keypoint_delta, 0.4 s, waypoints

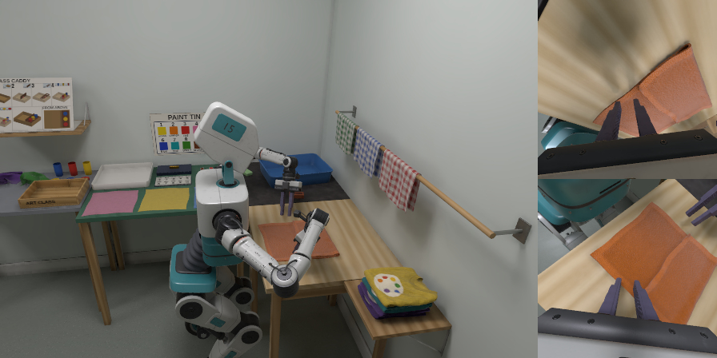R 150 972 1297, -23 89 40, 70 -13 70, 28. L 108 969 1596, -7 89 -45, 90 -14 -41, 29. Base. Camera 1024, 1 44 90, 100 -2 0

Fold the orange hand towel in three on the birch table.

R465486511463491464468504487 L458488479467504498454493518
